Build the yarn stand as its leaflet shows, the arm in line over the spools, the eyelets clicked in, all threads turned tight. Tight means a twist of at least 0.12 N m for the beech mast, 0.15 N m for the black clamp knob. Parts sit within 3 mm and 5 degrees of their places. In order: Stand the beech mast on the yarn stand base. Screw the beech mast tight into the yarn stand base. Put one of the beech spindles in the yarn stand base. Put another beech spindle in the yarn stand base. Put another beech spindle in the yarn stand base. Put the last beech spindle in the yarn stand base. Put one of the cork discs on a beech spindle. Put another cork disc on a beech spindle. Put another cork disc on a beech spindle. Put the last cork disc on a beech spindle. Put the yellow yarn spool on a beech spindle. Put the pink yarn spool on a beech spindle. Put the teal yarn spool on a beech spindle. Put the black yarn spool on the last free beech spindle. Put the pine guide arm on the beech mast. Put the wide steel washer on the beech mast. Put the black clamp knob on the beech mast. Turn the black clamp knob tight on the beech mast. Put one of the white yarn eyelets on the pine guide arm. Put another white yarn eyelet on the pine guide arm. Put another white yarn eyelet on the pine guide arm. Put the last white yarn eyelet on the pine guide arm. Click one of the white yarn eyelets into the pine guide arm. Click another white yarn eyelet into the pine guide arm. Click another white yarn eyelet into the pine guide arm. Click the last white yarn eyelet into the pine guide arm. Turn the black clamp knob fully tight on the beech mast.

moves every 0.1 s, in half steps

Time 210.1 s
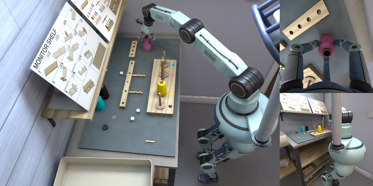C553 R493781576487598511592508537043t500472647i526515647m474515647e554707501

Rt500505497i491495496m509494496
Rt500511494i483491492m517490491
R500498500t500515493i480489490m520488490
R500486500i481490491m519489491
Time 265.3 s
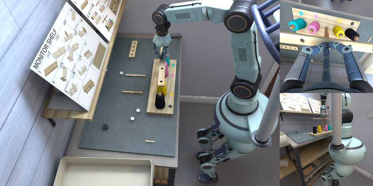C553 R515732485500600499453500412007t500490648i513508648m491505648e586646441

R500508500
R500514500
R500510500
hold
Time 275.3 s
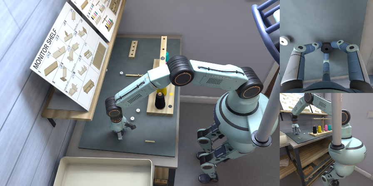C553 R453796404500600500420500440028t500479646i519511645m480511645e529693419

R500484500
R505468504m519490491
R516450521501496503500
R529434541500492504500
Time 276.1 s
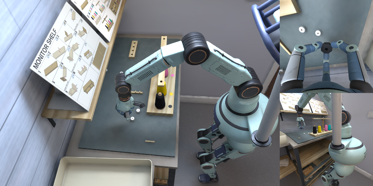C553 R464774419496600499426496433027t500479646i519511645m481511646e544671427

R553434570501490503500
R553438570500490500500
R553440570501492498500
R554442573501492498500
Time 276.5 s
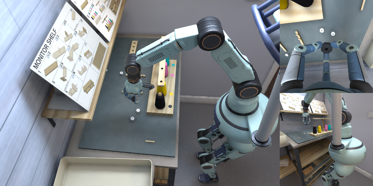C553 R477758437494600498432495427027t500479646i519511645m481511646e557659434

R554442573501492498500
R555444571501492498500
R557444572499492497500
R558446574500492496500
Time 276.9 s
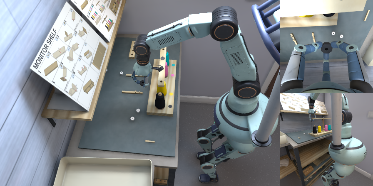C553 R488747451495600497436494424027t500479646i519511645m481511646e570651438

R556448573502494496500
R556448573502494496500
R557448576503494495500
R557452576503494495500
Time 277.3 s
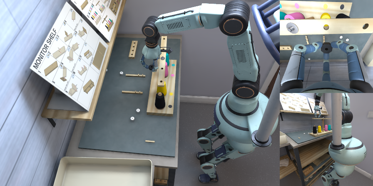C553 R502735470497600498440497420027t500479646i519511645m481511646e580647440

R557454576503494495500
R553458570503494495500
R540472555503494495500
R527486537
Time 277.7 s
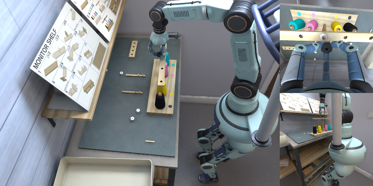C553 R511727482500600499443499418027t500479646i519511645m481511646e585646441

R513496519
hold
hold
hold
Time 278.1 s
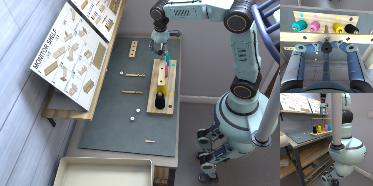C553 R513727485501600499444500417027t500479646i519511645m481511646e586646441

hold
R512504499
R523508498
R521510497
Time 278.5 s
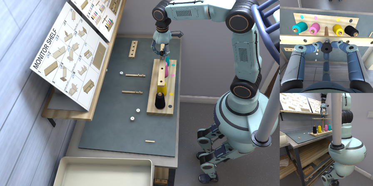C553 R515728485501600499444500417027t500479646i519511645m481511646e587645440

R512510499m519491490
R502508501
hold
hold
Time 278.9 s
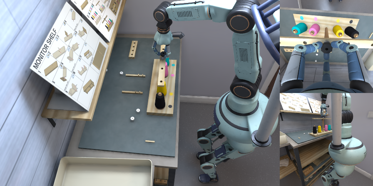C553 R517729485501600499444500417027t500479646i519511645m481511646e588645440

hold
R503500499
R504500497
R501504498
R500510500
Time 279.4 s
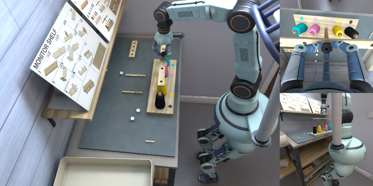C553 R517729484501600499444500417027t500479646i519511645m481511646e588645440

R500514500
R500512500
R500506500
R500504500
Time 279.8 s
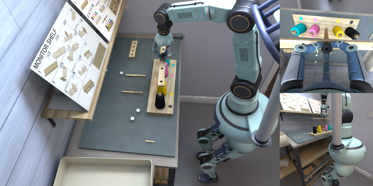C553 R517731484501600499444500417027t500479646i519511645m481511645e588645440

hold
hold
R500506500501544498500t500521489i473485483m527485483
R500506500501588498500t500525485i468482478m531482478
R500506500500604500500t500526485
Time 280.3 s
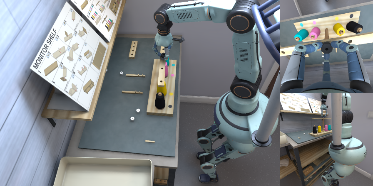C553 R517731484501600500421501439026t500480645i519511645m482511645e588645440

R500508500500608500500
R500508500500608500500t500525486i467483477
R497510501500608500500
R499510502501606498500
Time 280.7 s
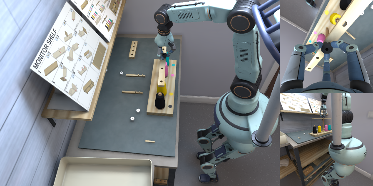C553 R517732484500600499400500505026t500480645i519511645m482512645e588645440

R499510502499608497500
R499510502498606499500
R499510502500608500500
R499510502501608498500
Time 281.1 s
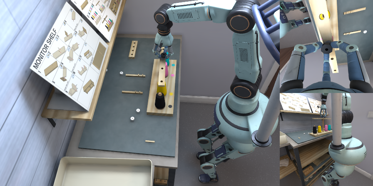C553 R517732484500600499442501582026t500480645i519511645m482511645e588645440

R500510500501608498500i468483479
R499510502501608498500
R499510502500610500500
R499510502500606500500
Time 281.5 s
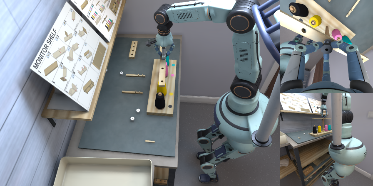C553 R517732484501600499519501598026t500480645i518511645m481511645e588645440

R500510500501608498500
R500510500501608498500
R499510502500608500500
R499510502500606500500
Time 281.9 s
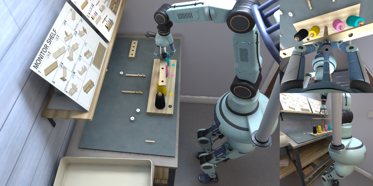C553 R517732484501600500579500561026t500480645i518511645m481511645e588645440

R500510500499606497500
R500510500499608497500
R499510502501600498500
R500510500500564500500
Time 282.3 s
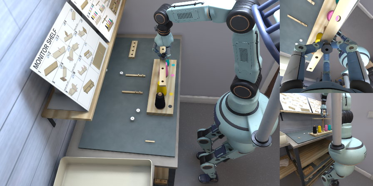C553 R517732484501600499598499479026t500481645i518512645m481511645e588645440

R500510500500524500500
hold
hold
Rt500519490i475485485m525486485
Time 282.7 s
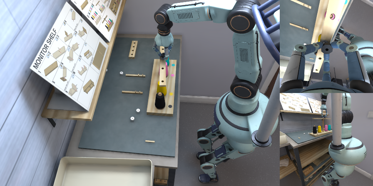C553 R517732484500600500595500469026t500481645i519512645m481511645e588645440

R500508500t500507497i491495496m509495496
Rt500499500i501500500m499500500
R500506500499494497500t500497500i502501500m498501500
R500506500499456497500t500495500i504502500m496502500
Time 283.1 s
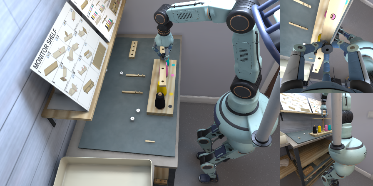C553 R517732484501600499597499475031t500478645i521513645m479513645e588645440

R499504502500414500500t500490501i507503501m493504501
R500500500499396502500t500490501i508503501m492504501
R500500500499392502500t500493501i505502501m495502501
R500500500500390500500
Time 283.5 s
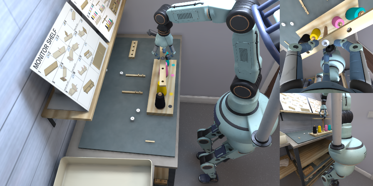C553 R517732484501600499586500550048t500468646i528516646m472516646e588645440

R500500500500390500500
R500500500500390500500
R500500500498392499500
R500500500498390499500
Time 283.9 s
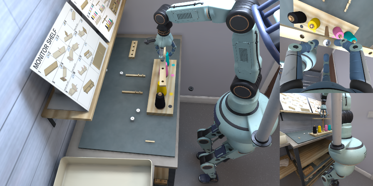C553 R517732484501600499520501598048t500468646i528516646m472516646e587645440

R500500500500390500500
R500500500499394502500
R500500500499392502500
R500500500500390500500
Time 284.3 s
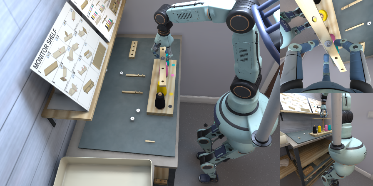C553 R517732484500600499442501581048t500468646i528516646m472516646e588645440

R500500500500392500500
R500502500498392499500
R500502500500392500500
R500500500500392500500
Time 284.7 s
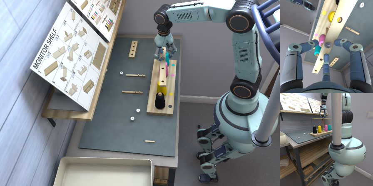C553 R517732484501600499401501512048t500468646i528516646m472516646e588645440

R500498500500392500500
R500500500500392500500
R500500500500392500500
R500500500500392500500
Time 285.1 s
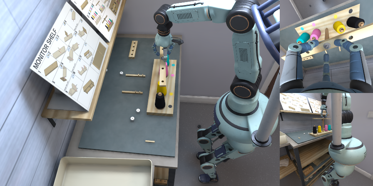C553 R517732484501600499417500444048t500468646i528516646m472516646e588645440

R500500500500392500500
R500500500500392500500
R500500500498390499500
R500500500498392499500
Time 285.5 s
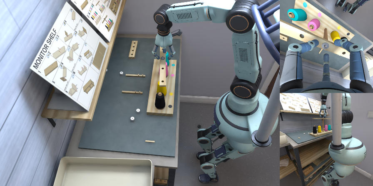C553 R517732484501600499496499400048t500468646i528516646m472516646e587645440

R500500500499394502500
R500500500499390502500
R500500500500400500500
R500500500500438500500
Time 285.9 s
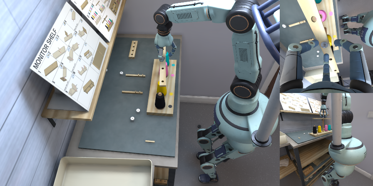C553 R517732484501600499561498421048t500468646i528516646m472516646e587645440

R500500500500478500500
hold
hold
R493500501
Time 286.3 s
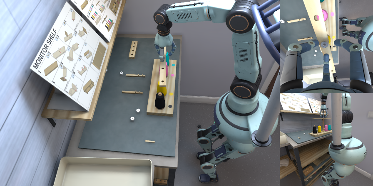C553 R517732484501600499569498427048t500468646i528516646m472516646e587645440

R488500501
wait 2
R500500500
hold
Rt500505500i495497500m505497500
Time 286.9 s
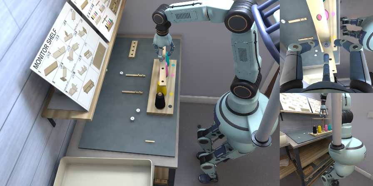C553 R516732484501600499569498427048t500468646i528516646m472516646e586645441

Rt500511500i490494500m510494500
Ri490494500
Rt500505500i496498500m504498500
Rt500507498i490494496m510495496
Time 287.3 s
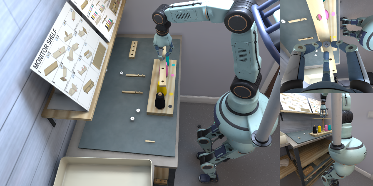C553 R516732484501600499569498427028t500478646i519511647m480511646e586645441

Rt500503500i496498500m504498500
Rt500503501
Rt500507497i490494495m509494496
Rt500501501i501500501m500500501
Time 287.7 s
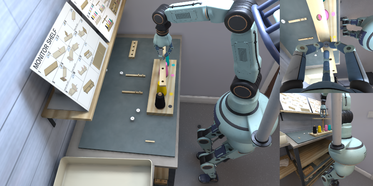C553 R516732484501600499569498427017t500483646i514508646m486508645e586645441

Ri502501501
R500502500500508500500
R500502500500546500500
R500502500500586500500
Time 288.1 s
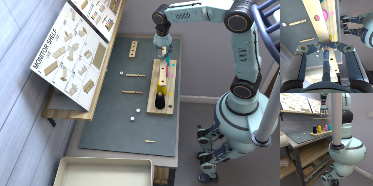C553 R516732484501600499563498423018t500482647i515508646m485509646e586645441

R500502500502606501500
R500502500501608498500
R500502500500610500500
R500502500500610500500
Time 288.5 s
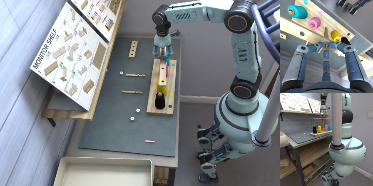C553 R516733484501600499480499402019t500482647i515509646m485509647e586645441

R500500500500608500500
R500500500501606498500
R500500500501608498500
R500500500500608500500
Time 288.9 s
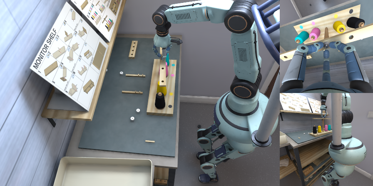C553 R516733484501600499420501441019t500482647i515509646m485509647e586645441

R500500500500608500500
R500500500500608500500
R500502500500606500500
R500502500500608500500
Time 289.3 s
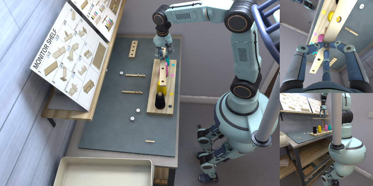C553 R516733484501600499404501529019t500482647i515509646m485509647e586645441

R500500500501606498500
R500500500501608498500
R500500500500608500500
R500500500502608501500
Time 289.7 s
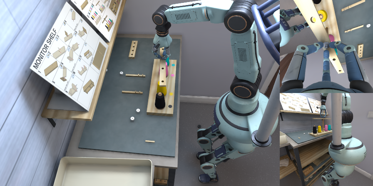C553 R516733484501600499447502585019t500482647i515509646m485509647e586646441

R500500500502608501500
R500500500500610500500
R500500500500610500500
R500500500500608500500
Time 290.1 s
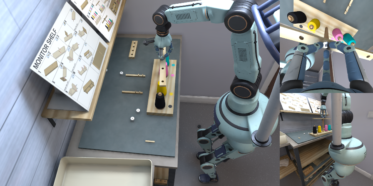C553 R516733484501600499537501593019t500482647i515509646m485509647e586645441

R500500500500606500500
R500500500501606498500
R500500500501608498500
R500500500500610500500
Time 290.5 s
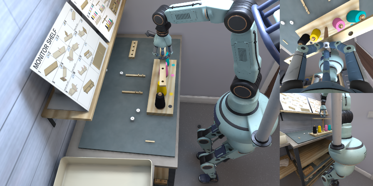C553 R516733484501600499593499536019t500482647i515509646m485509647e586646441

R500500500500608500500
R500500500501602498500
R500500500501562498500
hold
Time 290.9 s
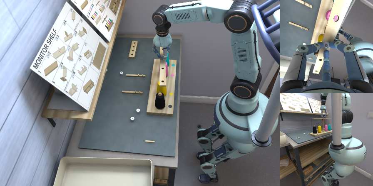C553 R516733484501600499596498472019t500482647i515509646m485509647e586646441

hold
hold
Rt500488500i510506500m490506500
R500498500t500486500i512507500m487507500
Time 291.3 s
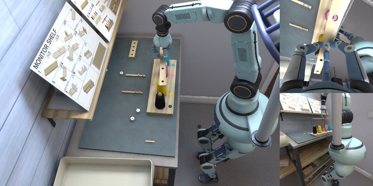C553 R516733484501600499595498469029t500477647i519511646m481511647e586646441

R500496500
R500496500500494500500
R500498500500458500500
R500500500499420502500i501501500
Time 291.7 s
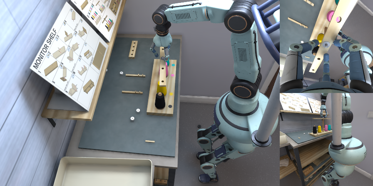C553 R516733484501600499600499491047t500468647i527515646m472516647e586645441

R500500500499402502500
R500500500500400500500
R500500500500400500500
R500500500499398502500
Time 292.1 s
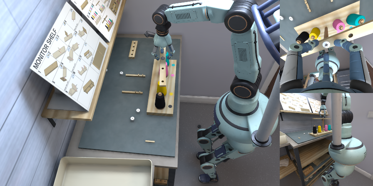C553 R516733484501600499578500562048t500468647i527516647m472516647e586645441

R500500500499398502500
R500500500500398500500
R500500500500400500500
R500500500500400500500
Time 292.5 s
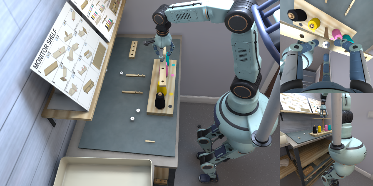C553 R516733484501600499512501599048t500468647i527516647m472516647e586645441

R500500500500400500500
R500500500498400499500
R500500500498400499500
R500500500500398500500
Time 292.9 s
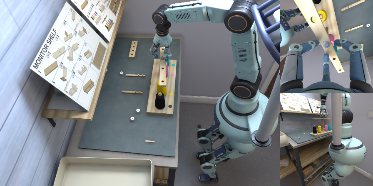C553 R516733484501600499439501579048t500468647i527516647m472516647e586645441

R500500500499398502500
R500500500500400500500
R500500500500398500500
R498500499498398499500
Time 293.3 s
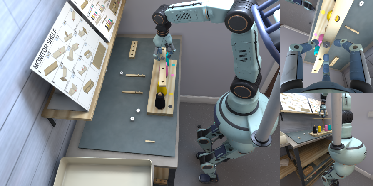C553 R516733484501600499401501514048t500468647i527516647m472516647e586645441

R500500500498398499500
R500500500500400500500
R500500500499400502500
R500500500499398502500
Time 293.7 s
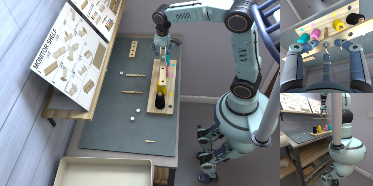C553 R516733484501600499419500441048t500468647i527516647m472516647e586645441

R500500500500400500500
R500500500500400500500
R500500500500398500500
R500500500500400500500
